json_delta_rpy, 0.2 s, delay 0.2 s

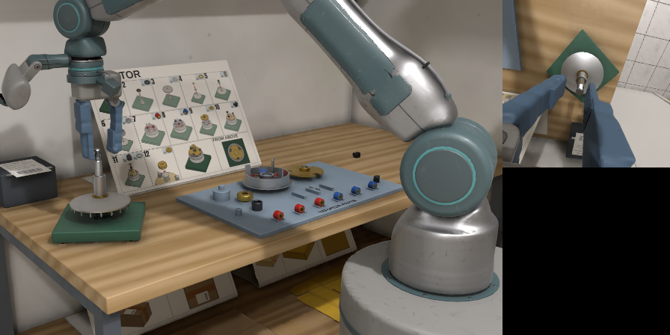R 630 253 156, 0 0 -100, 14 99 0, 34. Base. Camera -404 795 460, 71 -65 -28, -68 -74 1

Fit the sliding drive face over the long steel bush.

{"arm": {"position": {"x": -3.9, "y": -52.0, "z": 6.0}, "rotation": {"roll": 0.0, "pitch": -0.2, "yaw": 4.0}, "grip": 0.35}}
